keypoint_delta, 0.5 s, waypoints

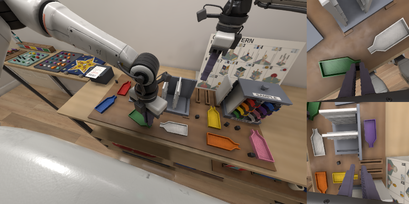R 218 267 359, -1 100 0, 47 0 88, 17. L -20 402 217, 0 100 0, 77 0 -64, 11. Base. Camera 1262, 0 78 63, 100 0 0

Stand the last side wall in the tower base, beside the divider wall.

R570501512534499498469499500 L501502499492499508508499494 B500500500
